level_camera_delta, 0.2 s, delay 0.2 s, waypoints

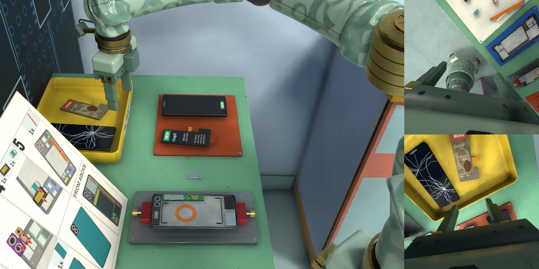R -158 538 710, -1 100 1, 26 -1 96, 63. L 176 433 163, 0 100 0, -58 0 81, 110. Base. Camera 612, 3 67 74, 100 -4 0

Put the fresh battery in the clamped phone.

R596502463499493499500 L500500500500500500500
